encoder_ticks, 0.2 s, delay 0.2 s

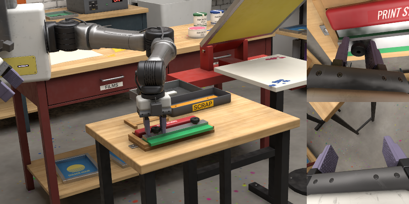R joints 78 20 -62 104 -93 76 2, 492 57 198, 5 63 -77, 98 -19 -9, 94. L joints 86 60 -89 80 -92 87 -159, 570 459 51, 0 0 -100, -2 100 0, 35. Torso joints 259. Camera 1976 241 608, -94 15 -32, 17 98 -6
2932,2276,1343,3226,994,2914,2076,94,3027,2729,1031,2960,1006,3039,244,35,259

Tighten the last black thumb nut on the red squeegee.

2932,2276,1343,3226,994,2914,2076,94,3023,2728,1037,2957,1004,3042,441,35,259
